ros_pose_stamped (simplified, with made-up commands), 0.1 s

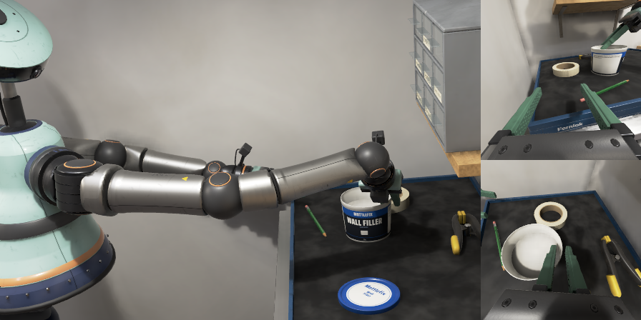R 593 -553 933, 63 34 -70, 47 -88 0, 18. L 611 -270 892, 57 -80 -16, -81 -58 0, 80. Camera -480 -1430 1580, 57 74 -35, 75 -65 -12
right_pose: {position: {x: 0.5934, y: -0.5532, z: 0.9331}, orientation: {x: -0.895, y: -0.225, z: -0.374, w: 0.095}}
right_gripper: {position: 0.0178}
left_pose: {position: {x: 0.6111, y: -0.2696, z: 0.8916}, orientation: {x: 0.677, y: -0.350, z: 0.576, w: 0.296}}
left_gripper: {position: 0.0800}

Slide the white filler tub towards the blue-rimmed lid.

right_pose: {position: {x: 0.5927, y: -0.5540, z: 0.9370}, orientation: {x: -0.893, y: -0.230, z: -0.376, w: 0.094}}
right_gripper: {position: 0.0238}
left_pose: {position: {x: 0.6112, y: -0.2696, z: 0.8916}, orientation: {x: 0.677, y: -0.351, z: 0.576, w: 0.296}}
